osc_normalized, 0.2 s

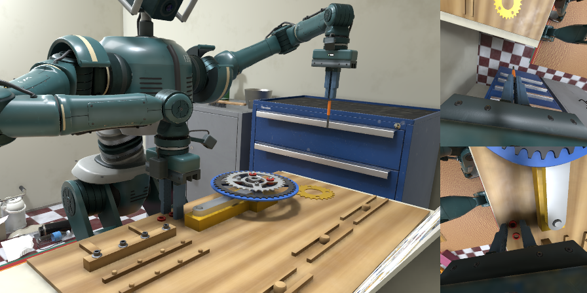R 345 -182 20, 0 0 -100, 100 -1 0, 27. L 408 346 233, 0 0 -100, -100 -3 0, 4. Base. Camera 875 -647 321, -64 73 -23, 75 67 4

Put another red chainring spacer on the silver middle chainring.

[-0.003, 0.005, -0.001, 0.000, 0.000, 0.000, 1.00, 0.000, 0.000, 0.000, 0.000, 0.000, 0.000, 0.99, 0.000, 0.000, 0.000]
